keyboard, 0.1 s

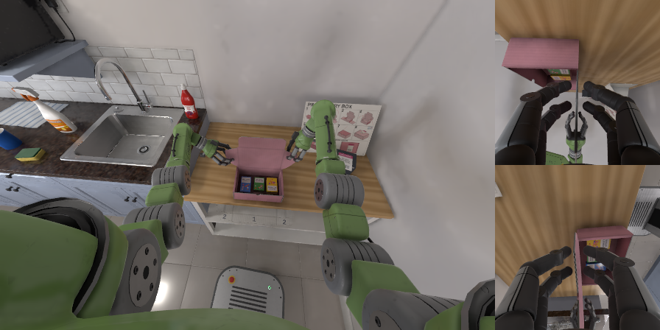R 214 606 517, -24 97 3, -14 -1 -99, 17, tips 18 -16 147, 18 17 147, -18 16 147, -18 -16 147. L -88 662 544, 79 60 -8, 10 1 100, 17, tips 18 16 147, 18 -17 147, -18 -17 147, -18 17 147. Base. Camera 1602, 0 80 60, 100 0 0

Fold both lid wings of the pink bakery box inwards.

R> x9 thumb 0 1 0 index 0 -1 0 middle 0 -1 0 ring 0 1 0 L> x9 thumb 0 -1 0 index 0 1 0 middle 0 1 0 ring 0 -1 0
